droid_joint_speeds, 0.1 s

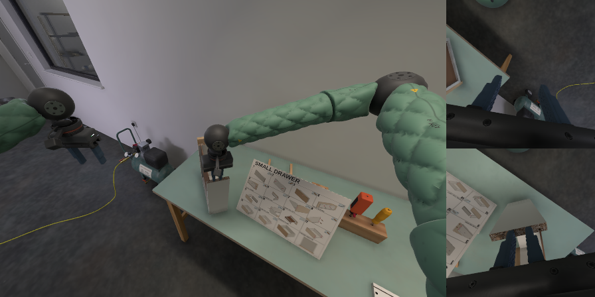R joints 100 28 -108 123 -94 72 -99, 583 26 304, 6 3 -100, -26 97 1, 17. L joints 39 78 -27 127 90 -106 43, 560 467 423, 0 0 -100, 0 100 0, 62. Torso joints 832. Base. Camera 147 4 803, 78 -1 -62, 0 -100 0

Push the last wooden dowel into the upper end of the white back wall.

[0.09, 0.03, 0.08, 0.06, 0.12, 0.07, 0.00, 0.84, 0.00, 0.01, 0.01, 0.01, 0.01, 0.01, 0.01, 0.44, 0.000, 0.000, 0.000, 0.00]
